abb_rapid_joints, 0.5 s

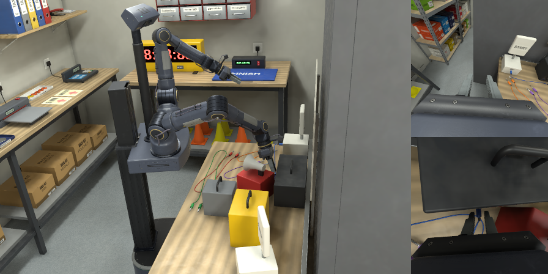R joints 16 60 24 83 95 -56 66, 604 -255 875, 26 -32 -91, -24 -93 26, 21. L joints 85 -5 60 121 72 17 79, 485 341 1149, 82 -7 -57, -9 -100 0, 32. Torso joints 584. Base. Camera 344 -2006 1957, -3 89 -45, 100 0 -8
T_ROB_R: MoveAbsJ [15.6,60.3,24.3,83.1,95.0,-55.9,66.4], vmax, fine, tool0;
T_ROB_R: g_MoveTo 21.3;
T_ROB_L: MoveAbsJ [85.0,-4.9,59.8,121.4,72.0,16.8,78.5], vmax, fine, tool0;
T_ROB_L: g_MoveTo 32.0;
Set_torso [584.3];
Set_base [0.0,0.0,0.0];

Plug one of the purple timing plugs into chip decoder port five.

T_ROB_R: MoveAbsJ [16.2,53.8,28.6,82.3,103.7,-61.1,59.7], vmax, fine, tool0;
T_ROB_R: g_MoveTo 0.3;
T_ROB_L: MoveAbsJ [85.0,-4.8,59.9,121.3,71.9,16.7,78.6], vmax, fine, tool0;
